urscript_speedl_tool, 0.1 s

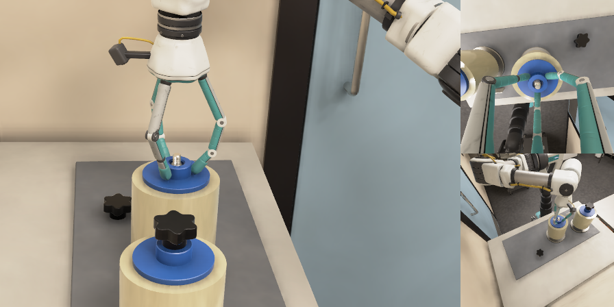R -45 500 985, 1 100 2, 45 -2 89, 39, tips 0 -24 198, 23 14 199, -24 14 199. Base. Camera 1524, 3 43 90, 100 -7 0

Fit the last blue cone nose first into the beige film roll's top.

speedl(in_tool([0.000, 0.003, -0.021, 0.00, 0.00, 0.00]), a=5)
rq_move(195)
set_thumb([0.000, -0.012, 0.001])
set_index([0.007, 0.011, 0.001])
set_middle([-0.005, 0.011, 0.002])
set_base([0.000, 0.000, 0.00])
